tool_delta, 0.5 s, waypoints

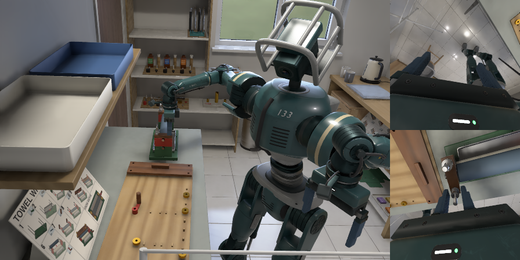R -89 726 1359, 0 100 0, -3 0 100, 28. L 322 517 555, 0 100 0, -53 0 85, 110. Base. Camera 887, 2 47 88, 100 -4 0

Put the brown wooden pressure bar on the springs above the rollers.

R502490447500500500501 L500500500 B500500500
